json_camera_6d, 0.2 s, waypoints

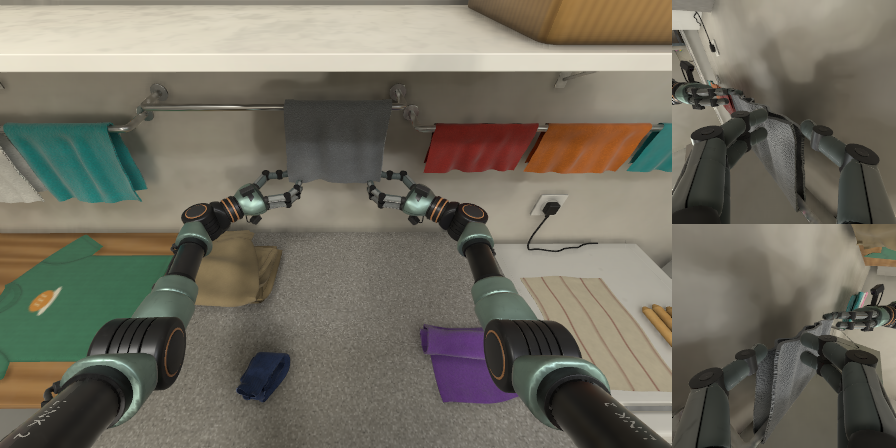R 107 -109 768, -80 -46 38, -60 66 -45, 36, tips 0 -27 146, 12 26 146, -12 26 146. L -115 -110 770, 80 -47 39, -60 -66 44, 36, tips 0 27 145, 12 -26 147, -12 -26 147. Base. Head 0 43. Camera 883, 0 -73 -68
{"right": {"position": [0.107, -0.109, 0.768], "rotation": [0.049, 0.591, 0.805, -0.597, 0.664, -0.451], "gripper": 0.036, "thumb": [0.000, -0.027, 0.146], "index": [0.012, 0.026, 0.146], "middle": [-0.012, 0.026, 0.146]}, "left": {"position": [-0.115, -0.110, 0.770], "rotation": [-0.050, 0.586, 0.809, -0.603, -0.663, 0.443], "gripper": 0.036, "thumb": [0.000, 0.027, 0.145], "index": [0.012, -0.026, 0.147], "middle": [-0.012, -0.026, 0.147]}, "base": [0.000, 0.000, 0.000], "head": [-0.002, 0.750]}

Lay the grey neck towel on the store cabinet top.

{"right": {"position": [0.097, -0.108, 0.766], "rotation": [0.051, 0.591, 0.805, -0.598, 0.664, -0.450], "gripper": 0.036, "thumb": [0.000, -0.027, 0.146], "index": [0.012, 0.026, 0.146], "middle": [-0.012, 0.026, 0.146]}, "left": {"position": [-0.103, -0.109, 0.768], "rotation": [-0.051, 0.587, 0.808, -0.605, -0.662, 0.443], "gripper": 0.036, "thumb": [0.000, 0.027, 0.145], "index": [0.012, -0.027, 0.147], "middle": [-0.012, -0.026, 0.146]}, "base": [0.000, 0.000, 0.000], "head": [-0.002, 0.751]}
